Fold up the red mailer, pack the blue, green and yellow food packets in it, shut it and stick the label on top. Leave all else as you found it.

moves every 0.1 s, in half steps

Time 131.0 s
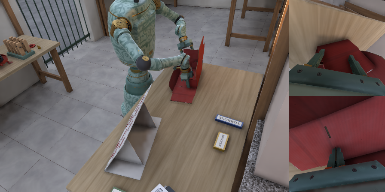C540 R549741554517598492542500591002e476670528 L560722620524577440577447463077e553688724

R500520500496486500500 L500502498
hold
hold
hold
L474496507504498504519
L447492517508494506528
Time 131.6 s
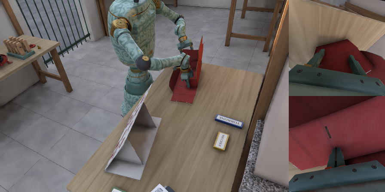C540 R549741554518598493539500592002e476670528 L558722620523577441578449463088e552688724

L443494517506494508500
L455500511504496508505
L466508506502498508500
L474512503502498508500
L486510501
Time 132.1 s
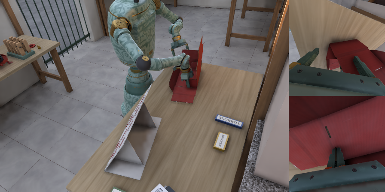C540 R549741554518598493539500592002e476670528 L546722624521581445582455465110e550691723

hold
L500502498
hold
L500500496500500502500
L491502482498492506500
L482504469496486508492
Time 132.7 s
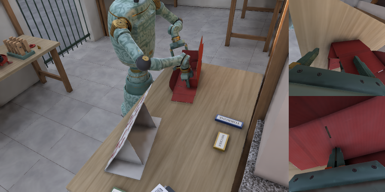C540 R549741554518598493539500592002e476670528 L544723622520581446585458469110e549693721

L490502461498488500500
R500518498498496500500 L508500458501494488470
L529496452505494478500
L541492450506494472500
L532492460503496478500
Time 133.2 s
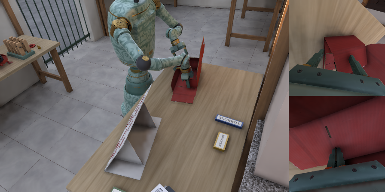C540 R549741553518598492539500592003e476670528 L549722611537578449580446474080e547699707

hold
hold
hold
hold
L503510474516494505500
L499516454533488510496
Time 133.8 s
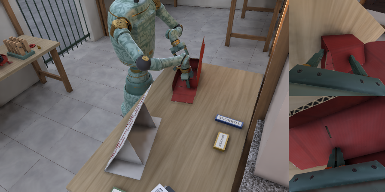C540 R549741553518598492539500592002e476670528 L549722609538580453580446474080e547700701

L499520450541486520500
L496524466544486528497
L499526480544488532500e491486406
R498520504 L495530490544494532520e514466425
L492526506540510528500e538454458
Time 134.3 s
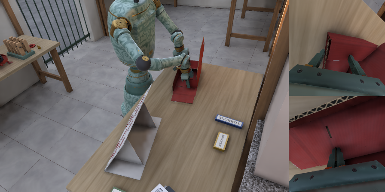C540 R549741553518598492538500592002e476670528 L548728601521598492592478468084e544699673

L493524524531528524524e547454489
L496520538523544521500e547462517
L504516544515556517500e532480532
L514512543509562512500e514502539
L524512537504562508500e500514540
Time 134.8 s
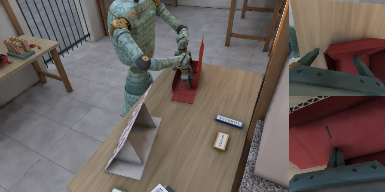C540 R549741553518598492538500593002e475670528 L548732610506600506572499431108e553692677

L530510530502560504500e496514534
L533510524502560502482e494514530
L537510514500558494500
L538512502497556484477
L539510490495554474500
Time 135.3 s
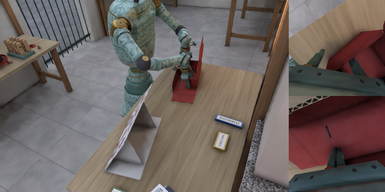C540 R550741553518598492538500593002e475670528 L556735614512599501525498403068e551696684

L537506482496554470482
L533504478498550470500
L531500476502548472482
L529500474504544472500
L525498477505538474484
